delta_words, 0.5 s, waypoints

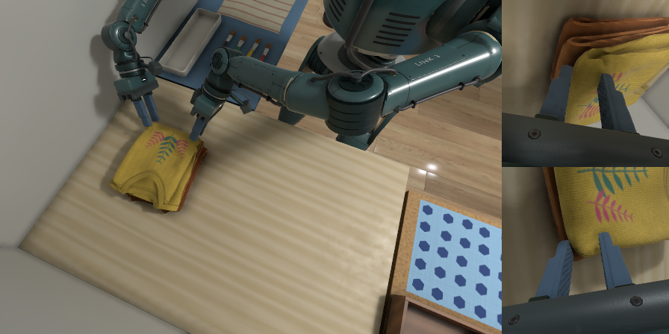R -271 607 390, 17 79 -59, -24 -55 -80, 28. L -138 605 347, -45 79 -42, -24 -56 -79, 28. Base. Camera 684, 1 93 38, 100 -1 0

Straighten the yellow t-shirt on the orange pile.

R left 3 up 48 away 25 tipaway 10 tipright 3 L right 15 up 49 away 19 tipaway 10 tipright 3 B500500500
